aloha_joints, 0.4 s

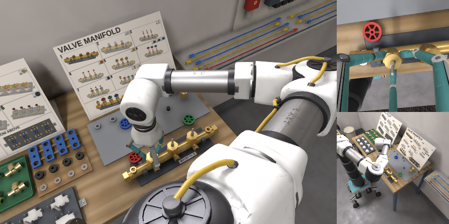R joints 59 68 -81 123 -110 80 -4, 339 -247 70, 0 0 -100, -50 -87 0, 30, tips 0 -21 198, 19 10 199, -19 11 199. Torso joints 511. Base. Camera 10 -193 769, 55 -20 -81, -38 -92 -3
[1.030, 1.194, -1.410, 2.146, -1.928, 1.395, -0.077, 0.17, 0.000, -0.021, 0.198, 0.019, 0.010, 0.199, -0.019, 0.011, 0.199, 0.511, 0.000, 0.000, 0.000]

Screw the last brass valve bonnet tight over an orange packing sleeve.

[0.963, 1.190, -1.331, 2.155, -1.947, 1.422, 0.960, 0.09, 0.000, -0.004, 0.192, -0.008, -0.003, 0.188, 0.006, -0.004, 0.189, 0.511, 0.000, 0.000, 0.000]
